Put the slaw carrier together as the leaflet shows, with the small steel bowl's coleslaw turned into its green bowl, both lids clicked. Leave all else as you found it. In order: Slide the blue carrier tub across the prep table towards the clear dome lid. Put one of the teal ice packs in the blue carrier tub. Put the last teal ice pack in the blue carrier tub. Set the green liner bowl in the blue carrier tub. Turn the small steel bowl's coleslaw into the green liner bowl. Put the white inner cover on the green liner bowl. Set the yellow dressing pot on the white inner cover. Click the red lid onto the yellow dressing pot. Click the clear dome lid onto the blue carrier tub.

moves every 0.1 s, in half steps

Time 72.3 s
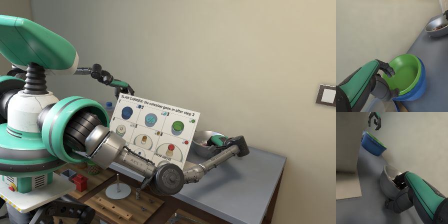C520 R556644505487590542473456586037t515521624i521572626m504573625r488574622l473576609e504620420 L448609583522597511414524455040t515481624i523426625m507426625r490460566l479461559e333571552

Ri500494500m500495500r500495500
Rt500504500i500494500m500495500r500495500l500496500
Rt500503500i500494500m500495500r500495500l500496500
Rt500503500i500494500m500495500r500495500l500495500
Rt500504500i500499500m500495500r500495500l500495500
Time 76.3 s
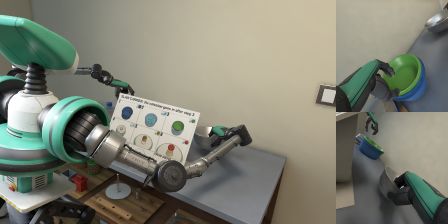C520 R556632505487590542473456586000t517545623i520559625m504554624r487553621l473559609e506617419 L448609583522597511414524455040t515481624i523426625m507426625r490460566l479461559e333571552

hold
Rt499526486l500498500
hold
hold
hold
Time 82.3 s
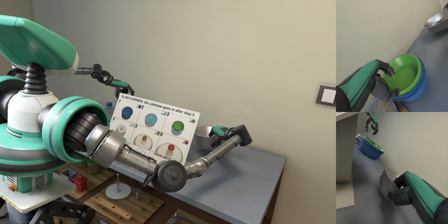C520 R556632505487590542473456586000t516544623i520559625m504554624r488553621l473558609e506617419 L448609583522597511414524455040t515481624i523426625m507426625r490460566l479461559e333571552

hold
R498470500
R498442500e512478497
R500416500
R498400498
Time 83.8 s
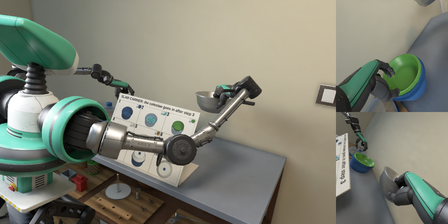C520 R556587505487590542473456586000t516544623i520559625m504554624r488553621l473558609e513597427 L448609583522597511414524455040t515481624i523426625m507426625r490460566l479461559e333571552

Rt495524487m501495497
R498496500 B500503500
B500509500
B500516500
B499523500
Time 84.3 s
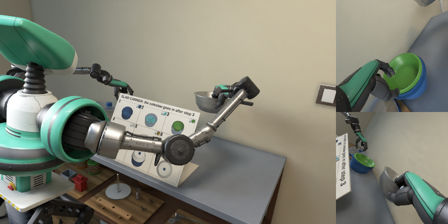C520 R554587507487590542473456585000t516544623i520559625m504554624r488553621l473558609e510597429 L446609584521597512414524455040t515481624i523426625m507426625r490460566l479461559e330571554

B499529501
B499536501
B499542500
B499548500
B499553501
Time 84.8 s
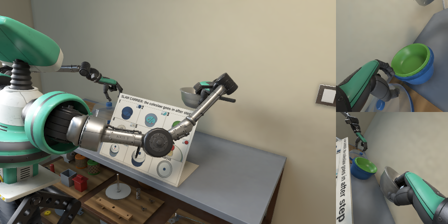C520 R536587518487590543473455585000t516545623i520560625m504554624r488553621l473557609e493597439 L428609595521597512414524455040t515481624i523426625m507426625r490460566l479461559e312571565

B499557501
B498561501
B498564501
B498566501
B499567501
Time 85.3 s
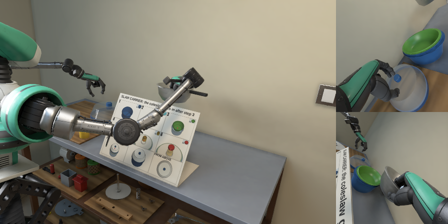C520 R507586536487590542473456585000t516545623i520560625m504554624r488553621l473557608e465597457 L399609613521597512414524455040t515481624i523426625m507426625r490460566l479461559e284571582

B499568501
B498567501
B498566501
B498565501
B499562500
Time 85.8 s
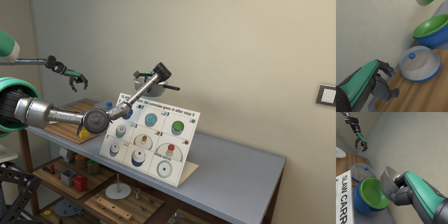C520 R476586555487590542472456585000t516545623i520560625m504554624r488553621l473557609e434597476 L368609632522597512414524455040t515481624i523426625m507426625r490460566l479461559e253571600

B499558500
B499554501
B498550501
B499545501
B499539501
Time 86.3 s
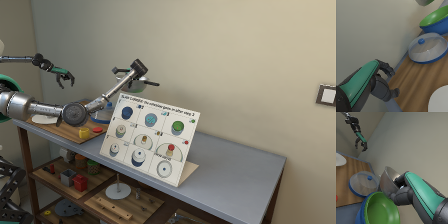C520 R452586570487590542472456585000t516545623i520560625m504554624r488553621l473557609e410597491 L343609647522597512414524454040t515481624i523426625m507426625r490460566l479461559e228571615

B499532500
B499525500
B500519500
B500512500
hold
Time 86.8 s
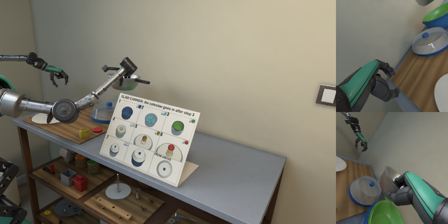C520 R441586577487590542472456585000t516545623i520560625m504554624r488553621l473557609e399597498 L332609653522597511415525454040t515481624i523426625m507426625r490460566l479461559e218571621

Rt494523488l499499500
hold
hold
hold
Rr500498499l500497499
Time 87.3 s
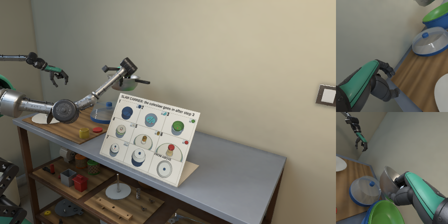C520 R441587577486590542472456585000t515544623i520559625m504554624r488553621l472558609e399597498 L332609653521597512414524454040t515481624i523426625m507426625r490460566l479461559e218571621

hold
R500498498 E497500
E482500
E455502
E421503
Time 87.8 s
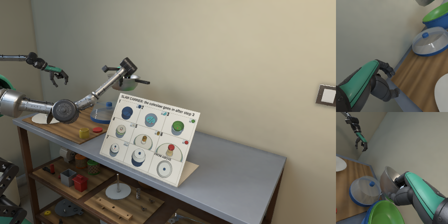C520 R441587577486590542472456585000t515544623i520559625m504554624r487553621l472557609e399597498 L333609653521597512414524454040t515481624i523426625m507426625r490460566l479461559e218571621

E390505
E366506
E353507
E352507
E363506
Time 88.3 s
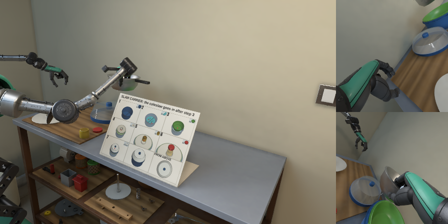C520 R441587577486590542472456585000t515544623i520559625m504554624r487553621l472557609e399597498 L332609653521597512414524454040t515481624i523426625m507426625r490460566l479461559e218571621

E386505
E418504
E453502
hold
hold
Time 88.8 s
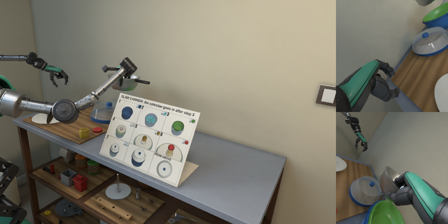C520 R441587577486590542472456585000t515544623i520559625m504554624r487553621l472557609e399597498 L332609653521597512414524454040t515481624i523426625m507426625r490460566l479461559e218571621

hold
hold
hold
hold
hold
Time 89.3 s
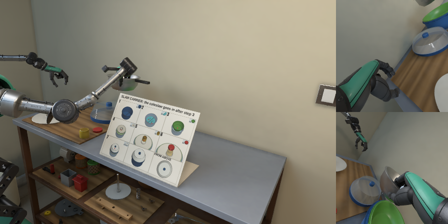C520 R441587577486590542472456585000t515544623i520559625m504554624r487553621l472557609e399597498 L332609653521597512414524454040t515481624i523426625m507426625r490460566l479461559e218571621

hold
R503492499500516500500
R507486498500532500500r500499500l501497499
R510480497503548499500
R509476499503558499500
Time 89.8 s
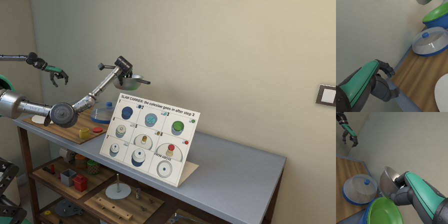C520 R443585577496590543491456589000t515544623i520559625m504554624r487553622l472557609e399600491 L332609653521597512414524454040t515481624i523426625m507426625r490460566l479461559e218571621

R511476500502562501500
R512478502502564501500
R516484503503564499500m500495498r501500500l501498500
R518488504503564499500
R520494503500564500500
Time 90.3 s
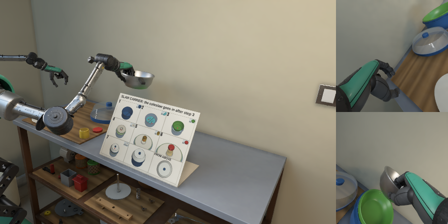C520 R448581577520590539542456580000t515544623i520559625m504554624r488554622l473557609e398600481 L332609653521597512414524454040t515481624i523426625m507426625r490460566l479461559e218571621

R520494503500564500500t494523488r500498499
R518500502500564500500
R516504503501562498500
R509508503501550498500
R503508503501538498500
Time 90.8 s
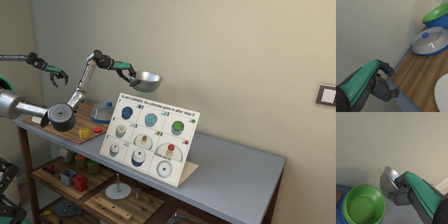C520 R453582578537590523577456546000t515544623i520559625m504554624r487553622l473557609e399600489 L332609653521597512414524454040t515481624i523426625m507426625r490460566l479461559e218571621

R500506500500520500500
hold
R499498497498502499500
hold
R498498499499500497500l500497499
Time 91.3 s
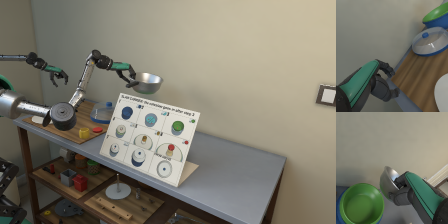C520 R453582578539590519582457538000t515544623i520559625m504554624r487553622l473557609e399600492 L332609653521597512414524454040t515481624i523426625m507426625r490460566l479461559e218571621

hold
hold
hold
hold
hold
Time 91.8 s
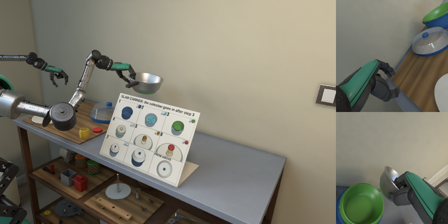C520 R453583578539590519581456539000t515544623i520559625m504554624r488553621l472557609e399600492 L332609653521597512414524454040t515481624i523426625m507426625r490460566l479461559e218571621

R498496499
hold
hold
hold
hold
